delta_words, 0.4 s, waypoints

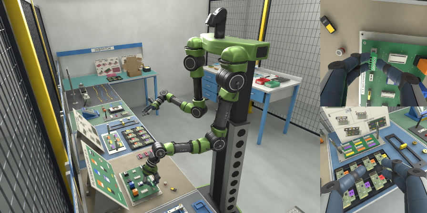R -173 793 1535, -82 57 -5, -5 0 100, 30, tips 0 -24 145, 12 23 146, -12 23 146. L -91 942 899, 5 100 3, -90 6 -44, 8, tips 0 11 144, 12 -14 146, -12 -14 146. Base. Camera 1866, -2 43 90, 100 5 0

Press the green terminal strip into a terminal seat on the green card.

R right 0 tipaway 0 open 1t500500500i500500501m500500501 L left 1 down 7 near 1 tipaway 1 tipright 2 close 8t500482491i500518492m500518492 B500500500
